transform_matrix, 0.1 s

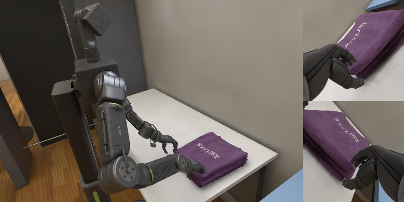R 361 -303 91, 14 4 -99, 95 28 14, 43, tips 13 12 104, 18 67 105, 3 67 105, -10 68 103, -23 69 92. L 342 -92 92, 15 -2 -99, -98 13 -15, 42, tips 12 -12 105, 18 -67 105, 3 -67 106, -11 -67 103, -24 -69 92. Base. Camera 0 -894 804, 29 87 -41, 92 -36 -12
right matrix: -0.278 0.951 0.138 0.361 0.960 0.275 0.043 -0.303 0.003 0.144 -0.990 0.091; gripper: 0.043; thumb: 0.013 0.012 0.104; index: 0.018 0.067 0.105; middle: 0.003 0.067 0.105; ring: -0.010 0.068 0.103; little: -0.023 0.069 0.092
left matrix: -0.135 -0.980 0.145 0.342 -0.991 0.133 -0.021 -0.092 0.001 -0.147 -0.989 0.092; gripper: 0.042; thumb: 0.012 -0.012 0.105; index: 0.018 -0.067 0.105; middle: 0.003 -0.067 0.106; ring: -0.011 -0.067 0.103; little: -0.024 -0.069 0.092
base: 0.000 0.000 0.000

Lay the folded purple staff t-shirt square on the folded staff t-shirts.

right matrix: -0.278 0.952 0.129 0.360 0.960 0.276 0.040 -0.304 0.002 0.135 -0.991 0.106; gripper: 0.049; thumb: 0.013 0.008 0.104; index: 0.018 0.069 0.105; middle: 0.003 0.069 0.105; ring: -0.010 0.070 0.103; little: -0.023 0.072 0.092
left matrix: -0.135 -0.981 0.138 0.342 -0.991 0.134 -0.017 -0.090 -0.002 -0.139 -0.990 0.108; gripper: 0.048; thumb: 0.012 -0.010 0.105; index: 0.018 -0.069 0.105; middle: 0.003 -0.069 0.106; ring: -0.011 -0.069 0.103; little: -0.024 -0.071 0.092
